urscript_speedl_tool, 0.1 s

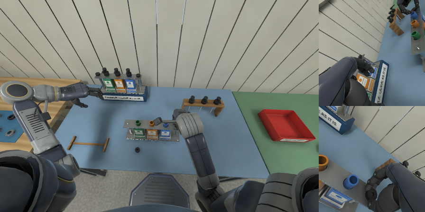R 86 526 283, 0 100 0, 7 0 100, 15, tips 5 28 123, 24 53 123, 9 64 126, -10 42 57, -22 41 51. L -325 436 361, 13 94 32, -84 27 -47, 71, tips 15 -4 124, 24 -89 126, 6 -90 126, -10 -41 66, -22 -39 60. Base. Camera 662, 0 80 61, 100 0 0

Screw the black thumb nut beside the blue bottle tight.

speedl(in_tool([0.000, 0.000, 0.000, 0.00, 0.00, 0.69]), a=5) # right
rq_move(254) # right
set_thumb([0.009, 0.006, -0.002]) # right
set_index([0.000, 0.000, 0.000]) # right
set_middle([0.000, 0.000, 0.000]) # right
set_ring([-0.009, 0.011, -0.009]) # right
set_little([0.000, 0.000, 0.000]) # right
speedl(in_tool([0.000, 0.000, 0.000, 0.00, 0.00, 0.00]), a=5) # left
rq_move(67) # left
set_thumb([0.000, 0.000, 0.000]) # left
set_index([0.000, 0.000, 0.000]) # left
set_middle([0.000, 0.000, 0.000]) # left
set_ring([0.000, 0.000, 0.000]) # left
set_little([0.000, 0.000, 0.000]) # left
set_base([0.000, 0.000, 0.00])
